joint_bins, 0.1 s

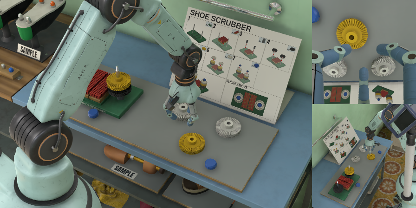R joints 9 28 111 3 33 -83, 441 -66 127, 0 1 -100, 32 95 1, 49, tips 0 -32 146, 28 16 146, -29 16 147. Torso joints 280. Base. Camera -464 -836 1274, 52 52 -68, 68 -73 -4

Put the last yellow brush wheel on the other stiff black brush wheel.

132 135 126 130 123 123 88 128 128 128 128 128 128 128 128 128 128 128 128 128
